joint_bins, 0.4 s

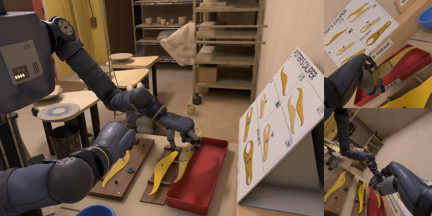R joints 42 44 -40 86 134 -69 -78, 515 -123 991, -2 69 -72, -2 72 69, 2, tips 16 34 124, 16 59 125, 7 45 62, -10 43 56, -22 42 50. L joints 30 14 -39 99 -5 -68 38, 623 71 878, 33 0 -94, -94 9 -33, 19, tips 17 -22 108, 17 -67 109, 6 -45 63, -10 -42 56, -22 -42 51. Torso joints 697. Camera 811 -613 1340, -33 85 -40, 94 35 -4

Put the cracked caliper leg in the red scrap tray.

128 128 128 128 128 128 128 1 128 128 128 128 128 128 128 128 128 128 128 128 128 128 128 139 125 130 88 123 175 127 9 126 128 127 128 128 128 128 128 128 128 128 128 128 128 128 128
